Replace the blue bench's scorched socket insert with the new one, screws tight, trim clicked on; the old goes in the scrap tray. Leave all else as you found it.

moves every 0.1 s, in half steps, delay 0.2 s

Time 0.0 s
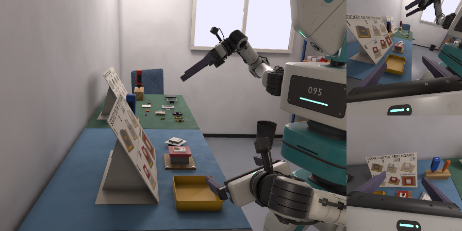C516 R508538539421557477492528596128e601532609 L537579421485528595592468524128e621573362

hold
Le502490494
Le505474484
Le505462476
Le504460478
Le505460481
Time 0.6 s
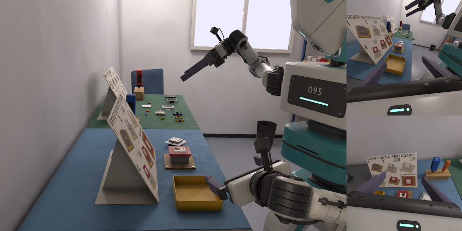C516 R508538539421557477492528596128e602532609 L537579421485529595592468524128e622569359

Le503460482
Le502460484
Le500462487
Le498460489
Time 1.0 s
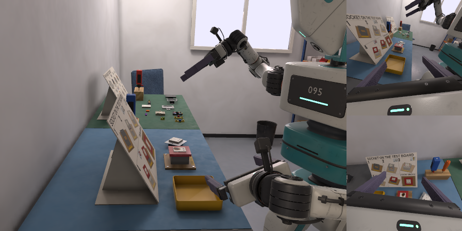C516 R508538539421557477492528596128e601532609 L537579421485528595592468524128e623560355

Le499466492
hold
hold
hold
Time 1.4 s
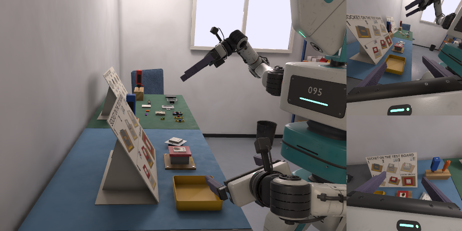C516 R508538539421557477492528596128e601532609 L537579421485528595592468524128e622554353

B500500497
B501500489
B502500477
L499500502 B503500465
R500500503 B504500455
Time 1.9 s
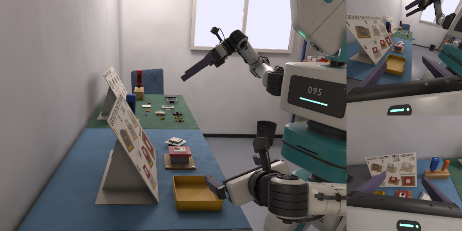C516 R509538541420557478494528596128e605532610 L536579423487528595592468522128e618554354

L499500502 B505500446
L499500502 B506500439
B506499432
R502500501 B506499427
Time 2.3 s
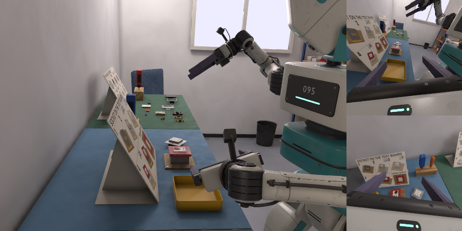C516 R517538559418557490508528596128e624532612 L526579438501528596594468508128e595554358

B506499424
B507500422
L500500500 B507500422
B507500425
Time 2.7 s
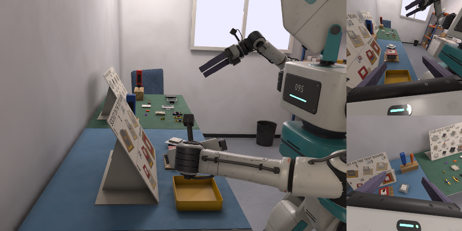C516 R535538583418556509529528591128e652532611 L517579463523528593594468487128e565554370

B506499429
B506499434
B505500440
B504500449
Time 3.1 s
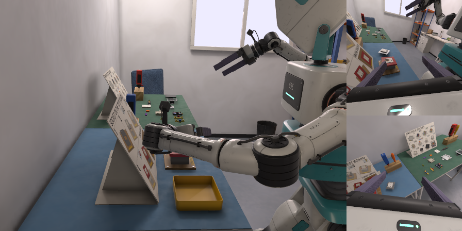C516 R557538603422556527549528583128e677532604 L513579490543528586588468466128e540554387

R498500499 L500500497 B503500459
B503500469
B502500480
R498500499 B501500491
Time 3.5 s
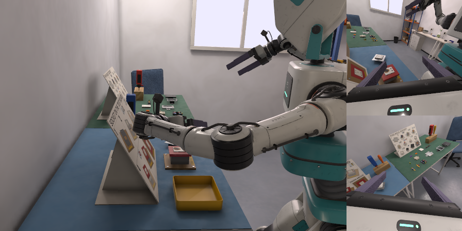C516 R574538612427556538560528575128e691532597 L514579507555529579583468454128e527554400

R498500499 L500500497
hold
hold
hold
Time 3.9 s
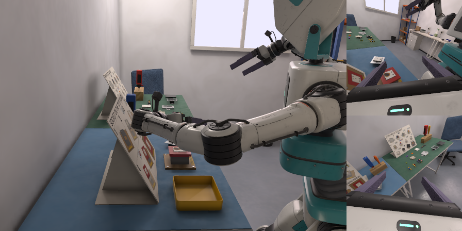C516 R576538614428557540562528573128e692532596 L514579509557529577582468452128e526554401

R484506495501496498460 L499500502498498503484
R464514491501492498460 L499502502495494504500e503498490
R438524483504488498460 L498504503492492507500e507500485
R415530476505484496500 L498504503490490510500
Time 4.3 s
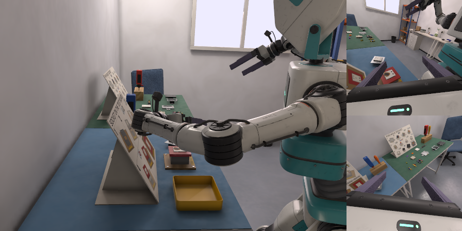C516 R574539613427557538561527575128e689532599 L514579510555530578583469453128e526553400

R402534473506482495460 L495504504489488512500
R402536473506482495471 L498506503487488510500
R403536472505480496500 L498504503488488509500
R402534473507480498500 L498502503490488510500
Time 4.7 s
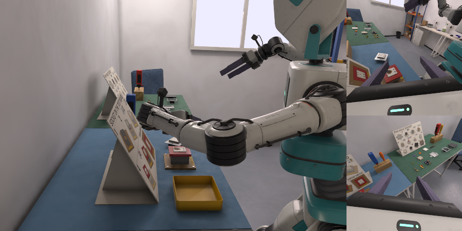C516 R555545608425558532552522582070e669532613 L513580510546540579588471463112e527551396

R402534473507480498500 L496504502489488512500
R403536472506482495500 L496504502489488512500
R402536473506482495500 L498504503489488512500
R402534473507480498500e409530504 L496504502489488512500
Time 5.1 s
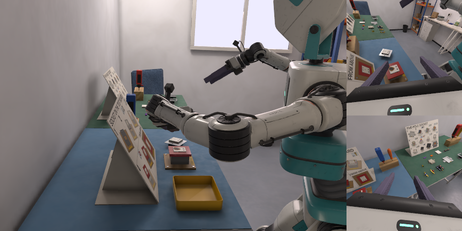C516 R534553602423559523540517590069e645539620 L512581511536550579593476473112e528546393

R402534473507480498500e412522496 L496502502487488510500
R405534473507480498500 L496502502488488509500
R403534472507480498500 L496504502490488510500
R404536474508482496500 L496504502489488512500
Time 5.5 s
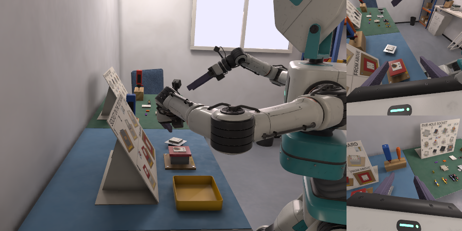C516 R513561595422561514527512596069e625546619 L512582512524560577597481484112e528541392

R404534474506482495500 L496502502489488512500
R404534474505480496500 L496502502487488510500
R404534474507480498500 L497504500487488510500
R404534474507480498500 L496502502489488512500
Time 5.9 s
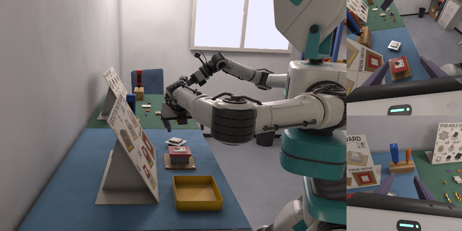C516 R492569589423564506513507599069e606550613 L511582512512567573599488495112e528536392

R404532474507482498500 L496502502490488510500
R410530477507482498500 L502502504488490509500e498440519
R431524482506486499500 L511504508491496506500e506390532
R456512492503492500500 L499500502494494505500e519368535
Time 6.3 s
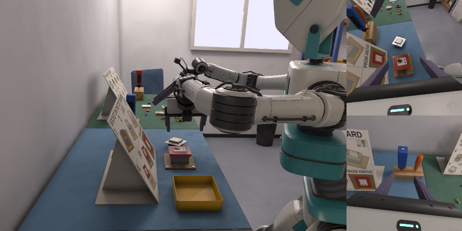C516 R471577583425567498499502600069e589552603 L510583512500574568600496504112e527527395

R478504499502496501500 L489498492496494505500e520412520
hold
hold
hold
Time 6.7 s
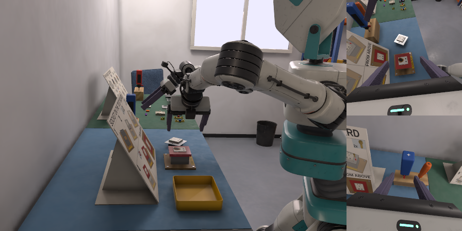C516 R463580581426567494492500600069e584551599 L510583512495576564600500508112e530509399

hold
hold
L499500502499500502500
L496500502499502504500
L492498504501504508500
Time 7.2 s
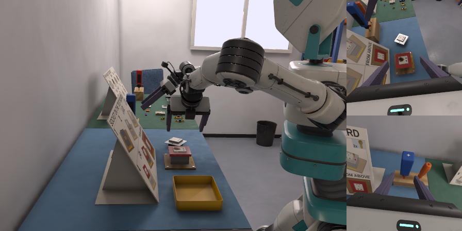C516 R462580581426567495492500600069e584551599 L510583512495576564600500508112e530509400

L486496505502508514500
L484494508504514521500
L479490511504518528500
L475488516503522535500
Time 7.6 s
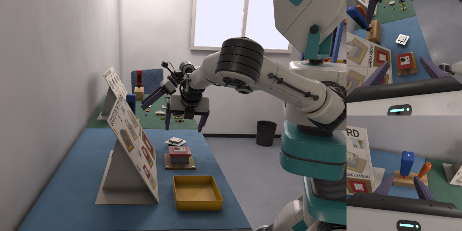C516 R462580581426567495492500600069e584551599 L508583513492575565600508503112e530509400

L473482519504526541500e496508502
L471480521503528545500e496512499
L469474524504532551500
L471470528505536556500
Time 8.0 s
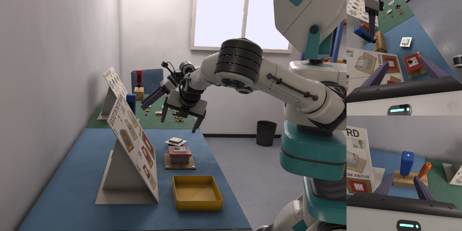C516 R463580581426567495493500600069e584552599 L502579517484570569593535486112e529511400

L473466529504540564500
L479462531502542570500
L485458533501544574500e494514501
L491456536502546577500
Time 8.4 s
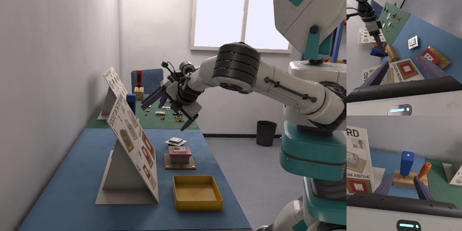C516 R462580581426567495493500600069e584552599 L496573523475559577561571465112e529512401

L498454536501548581500
L508452536499548587500
L517454533499548590500
L527458531498550594500
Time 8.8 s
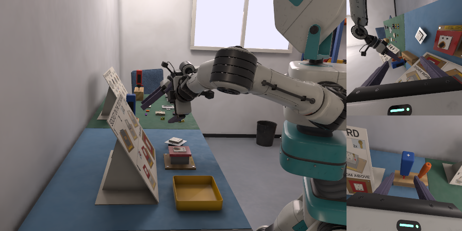C516 R462580581426567495493500600069e584552599 L495563531474542587495589455112e527514402

L534464528499552597500
L543470526499552600500
L550482520498550602500
L553492516498550604500
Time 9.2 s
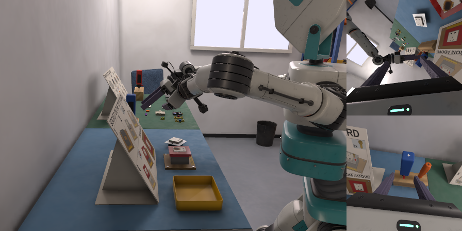C516 R463580581426567495493500600069e584552599 L501554538484528595423557470112e526518402

L556500510498550604500
L555512504497550603500
L551522499498550602500e494522505
L546534495498550602500
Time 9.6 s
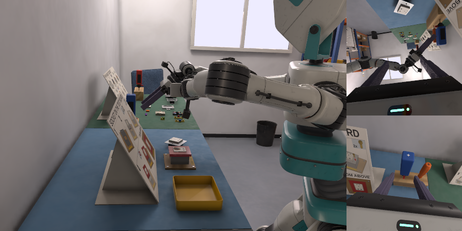C516 R462580581426567495492500600069e584552599 L513553540501523597402483506112e525520403

L537544488499548600500
L532548484499548597500
L522554481496546595500e497514500
L513558480494546591500
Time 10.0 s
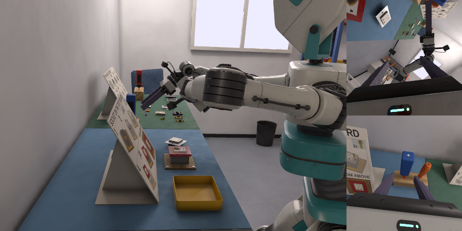C516 R462580581426567495492500600069e584551599 L523561539517532593449422536112e524525403

L503560477495546586500
L494558475493544582500e496516505
L485558473492542577500
L477554475493540572500
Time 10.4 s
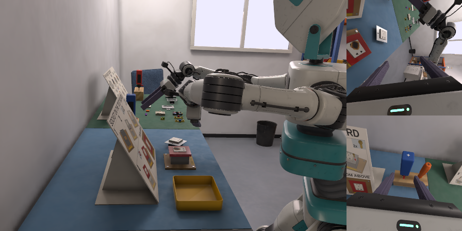C516 R463580581426567495493500600069e584551599 L525574534520549585523413544112e523528404

L473550477491536568500e499508502
L470544477490534563500e499508502
L467538477489532557500e499508502
L464532478488528552500e499506502
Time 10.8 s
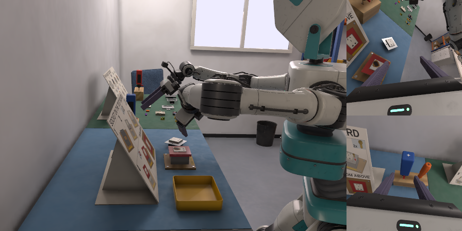C516 R463580581426567495493500600069e584552599 L520585529513564576575444534112e523530404

L466528482489524544500e499506502
L468522483491520538500e499508502
L471518485490518533500e499506502
L474514488492514527500e499504502
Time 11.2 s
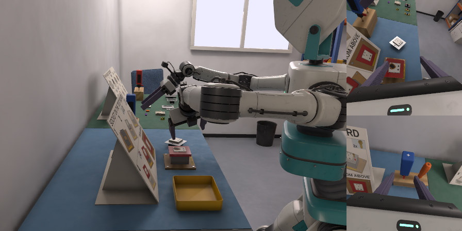C516 R463580581426567495493500600069e584551599 L512592524503573569596478519112e523532405

L482510491494510521500e500502500
L486506492496508515500e500504500
L491504496497504508500
L496502499498502503500
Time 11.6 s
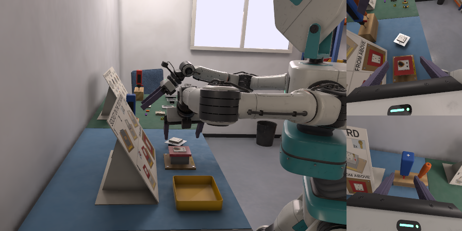C516 R463580581426567495492500600069e584551599 L507595522496576565599497510112e523533405

hold
hold
hold
R476508499 L498520509
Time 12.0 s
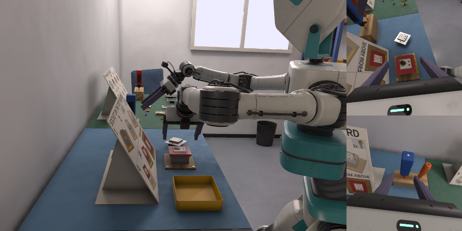C516 R462580581426567495493500600069e584551599 L506595521495577564600500508112e522533405

R451516498 L499540517
R440520497 L498552519501498498500
R440516497 L498548516
R447510497 L498540509
